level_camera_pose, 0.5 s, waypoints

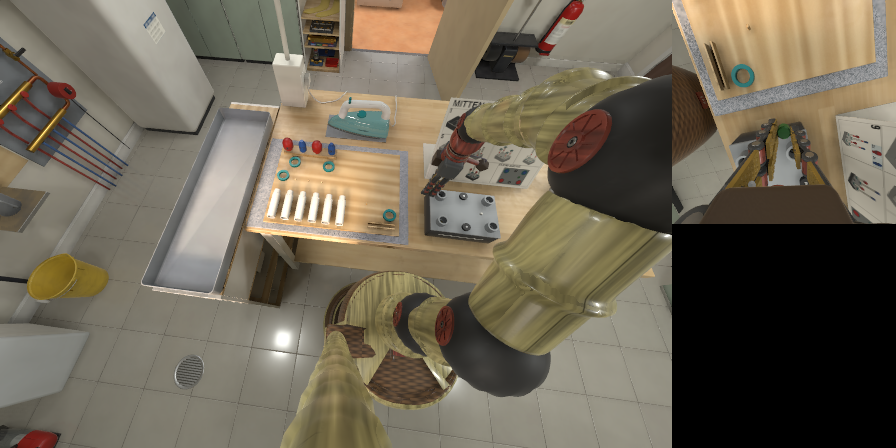R 327 671 416, -1 100 1, 30 0 95, 20. Base. Camera 797, 0 92 38, 100 0 0
R582668354499600501530500595020 B500500500

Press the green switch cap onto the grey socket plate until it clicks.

R627667338499600500531500595000
